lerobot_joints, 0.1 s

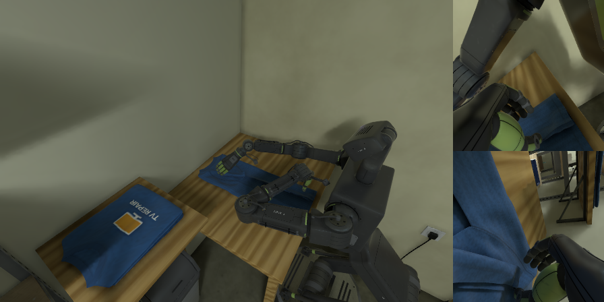R joints 73 8 -63 47 86 -49 -83, 696 19 847, 60 8 -80, -9 100 4, 42, tips 15 16 124, 21 74 125, 4 74 125, -12 74 122, -28 75 109. L joints 82 18 -80 135 68 -64 32, 234 -91 907, 1 -9 -100, -6 99 -9, 34, tips 15 -22 124, 21 -71 125, 4 -72 125, -12 -72 121, -28 -74 109. Torso joints 319. Base. Camera 64 775 1745, 50 -62 -60, -79 -61 -2
{"right_j1.pos": 72.9, "right_j2.pos": 8.1, "right_j3.pos": -62.9, "right_j4.pos": 46.9, "right_j5.pos": 86.3, "right_j6.pos": -48.7, "right_j7.pos": -82.9, "right_grip.pos": 44, "right_thumb_x.pos": 15.1, "right_thumb_y.pos": 16.4, "right_thumb_z.pos": 124.3, "right_index_x.pos": 21.3, "right_index_y.pos": 73.6, "right_index_z.pos": 125.1, "right_middle_x.pos": 3.9, "right_middle_y.pos": 73.5, "right_middle_z.pos": 125.3, "right_ring_x.pos": -12.3, "right_ring_y.pos": 74.3, "right_ring_z.pos": 122.0, "right_little_x.pos": -27.6, "right_little_y.pos": 75.3, "right_little_z.pos": 109.3, "left_j1.pos": 81.9, "left_j2.pos": 18.2, "left_j3.pos": -79.8, "left_j4.pos": 134.7, "left_j5.pos": 67.9, "left_j6.pos": -64.3, "left_j7.pos": 32.4, "left_grip.pos": 36, "left_thumb_x.pos": 15.3, "left_thumb_y.pos": -22.0, "left_thumb_z.pos": 124.3, "left_index_x.pos": 21.3, "left_index_y.pos": -71.4, "left_index_z.pos": 125.0, "left_middle_x.pos": 4.1, "left_middle_y.pos": -71.5, "left_middle_z.pos": 125.3, "left_ring_x.pos": -12.4, "left_ring_y.pos": -72.0, "left_ring_z.pos": 121.3, "left_little_x.pos": -27.7, "left_little_y.pos": -74.2, "left_little_z.pos": 109.4, "t1.pos": 319.5, "forward.pos": 0.0, "left.pos": 0.0, "turn_left.pos": 0.0}

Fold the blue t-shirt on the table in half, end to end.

{"right_j1.pos": 74.0, "right_j2.pos": 8.4, "right_j3.pos": -63.3, "right_j4.pos": 48.0, "right_j5.pos": 85.4, "right_j6.pos": -49.6, "right_j7.pos": -79.6, "right_grip.pos": 39, "right_thumb_x.pos": 15.1, "right_thumb_y.pos": 20.4, "right_thumb_z.pos": 124.3, "right_index_x.pos": 21.3, "right_index_y.pos": 71.6, "right_index_z.pos": 125.1, "right_middle_x.pos": 3.8, "right_middle_y.pos": 72.0, "right_middle_z.pos": 125.3, "right_ring_x.pos": -12.3, "right_ring_y.pos": 72.3, "right_ring_z.pos": 122.0, "right_little_x.pos": -27.6, "right_little_y.pos": 75.1, "right_little_z.pos": 109.3, "left_j1.pos": 82.9, "left_j2.pos": 21.2, "left_j3.pos": -78.4, "left_j4.pos": 135.5, "left_j5.pos": 69.0, "left_j6.pos": -65.5, "left_j7.pos": 33.6, "left_grip.pos": 36, "left_thumb_x.pos": 15.2, "left_thumb_y.pos": -21.4, "left_thumb_z.pos": 124.9, "left_index_x.pos": 20.9, "left_index_y.pos": -71.7, "left_index_z.pos": 124.8, "left_middle_x.pos": 4.1, "left_middle_y.pos": -72.2, "left_middle_z.pos": 125.2, "left_ring_x.pos": -12.4, "left_ring_y.pos": -72.0, "left_ring_z.pos": 121.2, "left_little_x.pos": -27.6, "left_little_y.pos": -74.3, "left_little_z.pos": 109.4, "t1.pos": 319.5, "forward.pos": 0.0, "left.pos": 0.0, "turn_left.pos": 0.0}
